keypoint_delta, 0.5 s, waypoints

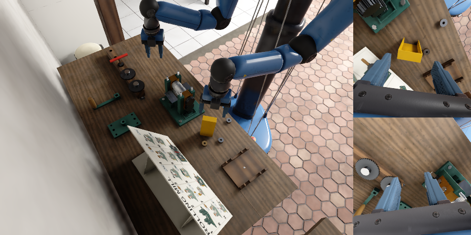R -112 688 782, 0 100 -1, 100 0 -8, 48. L 132 696 462, -1 100 0, 98 1 -21, 80. Base. Camera 880, -1 85 53, 100 1 0

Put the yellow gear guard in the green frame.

R495503496501500501501499501 L495503495502499502502500502 B498500500
